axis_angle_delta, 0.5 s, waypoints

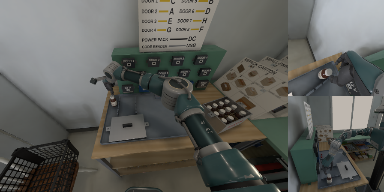R 629 255 144, 0 -1 -100, 72 69 -1, 25, tips 15 19 124, 15 75 125, 6 44 74, -10 40 66, -22 39 59. Base. Camera 137 3 578, 72 3 -69, 4 -100 0

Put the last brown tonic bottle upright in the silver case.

position: -0.1 -0.1 -2.3; gripper: 2.5; thumb: 0.0 -0.1 0.0; middle: 0.0 0.0 -0.1; ring: 0.0 0.0 0.0; little: 0.0 0.0 0.0
base: 0.0 0.0 0.0
